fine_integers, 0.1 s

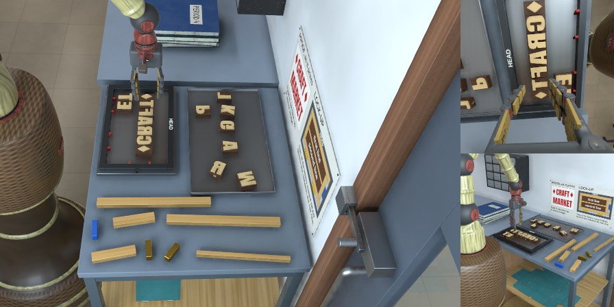R 472 110 94, 0 0 -100, -100 2 0, 57. Base. Camera 573 -1047 1197, 10 63 -77, 99 -5 9
47205,10951,9351,22017,-22389,-40,5704,0,0,0

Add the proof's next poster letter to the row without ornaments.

54141,11259,9314,21529,-22870,75,5703,18,0,0
